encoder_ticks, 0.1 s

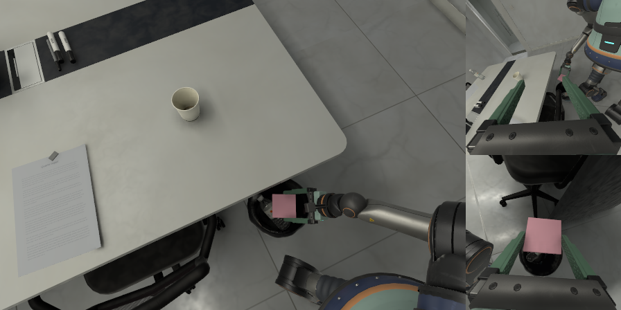R joints -45 14 11 104 -136 24 -49, 250 -329 549, 65 8 -76, 32 -93 18, 75. L joints 69 36 -39 84 -54 90 -75, 440 79 1079, -25 -88 -41, -85 40 -35, 80. Torso joints 265. Camera 314 -103 1470, 17 -34 -93, -94 -35 -4
1541,2208,2171,3226,503,2318,1485,75,2835,2461,1600,3009,1438,3072,1198,80,265

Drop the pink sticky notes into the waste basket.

1599,2192,2191,3102,519,2271,1497,69,2836,2460,1600,3009,1437,3072,1198,80,265
